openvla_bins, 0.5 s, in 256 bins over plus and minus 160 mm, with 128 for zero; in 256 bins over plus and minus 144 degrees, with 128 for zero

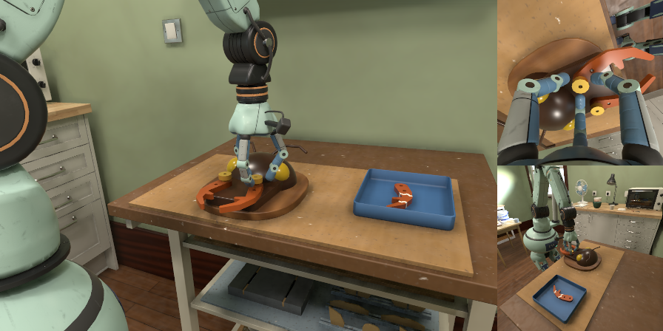R 15 20 699, 5 94 33, -100 7 -6, 38, tips 0 -27 146, 23 14 146, -24 14 146. Base. Camera 331, -5 -94 -33

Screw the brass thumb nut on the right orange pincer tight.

128 128 128 128 129 128 50 128 133 128 123 125 128 133 126 128 128 128 128
